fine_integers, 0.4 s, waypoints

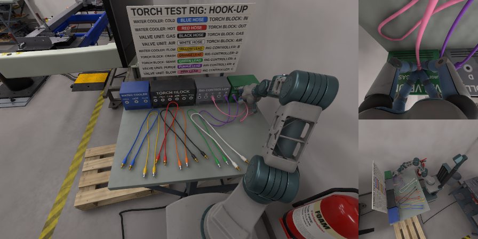R 697 -311 87, 68 -5 -73, 57 67 48, 8, tips 0 -16 154, 22 0 157, 0 10 152, -9 0 151. Base. Head -6 49. Camera 18 155 687, 66 -7 -75, -10 -100 0
69729,-31106,8673,10023,22000,3277,774,0,-1626,15424,2150,0,15660,0,1048,15184,-929,0,15124,0,0,0,-998,8487

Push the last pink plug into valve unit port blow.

70236,-31120,8746,9974,22016,3342,0,0,-892,15064,97,0,14550,0,272,14702,-147,0,14651,40,-1,5,-1011,8486
